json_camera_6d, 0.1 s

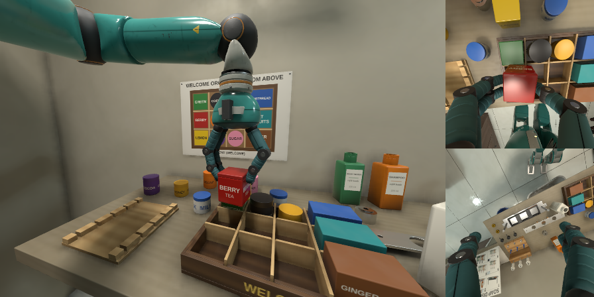R 471 -206 -36, 0 99 15, -76 -10 64, 126, tips 0 -75 146, 12 74 147, -12 74 147. L 23 49 289, 0 99 15, 89 7 -45, 44, tips 0 31 145, 12 -31 146, -12 -31 146. Base. Head 40 8. Camera 218, 0 -99 -14
{"right": {"position": [0.471, -0.206, -0.036], "rotation": [-0.646, 0.110, -0.756, -0.764, -0.097, 0.638], "gripper": 0.126, "thumb": [0.000, -0.075, 0.146], "index": [0.012, 0.074, 0.147], "middle": [-0.012, 0.074, 0.147]}, "left": {"position": [0.023, 0.049, 0.289], "rotation": [0.459, -0.129, 0.879, 0.889, 0.066, -0.454], "gripper": 0.044, "thumb": [0.000, 0.031, 0.145], "index": [0.012, -0.031, 0.146], "middle": [-0.012, -0.031, 0.146]}, "base": [0.000, 0.000, 0.000], "head": [0.700, 0.141]}

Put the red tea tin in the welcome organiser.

{"right": {"position": [0.471, -0.206, -0.036], "rotation": [-0.646, 0.111, -0.756, -0.764, -0.096, 0.639], "gripper": 0.126, "thumb": [0.000, -0.075, 0.146], "index": [0.012, 0.074, 0.147], "middle": [-0.012, 0.074, 0.147]}, "left": {"position": [0.007, 0.050, 0.282], "rotation": [0.355, -0.128, 0.926, 0.935, 0.048, -0.352], "gripper": 0.030, "thumb": [0.000, 0.011, 0.139], "index": [0.012, -0.015, 0.142], "middle": [-0.012, -0.015, 0.142]}, "base": [0.000, 0.000, 0.000], "head": [0.699, 0.141]}
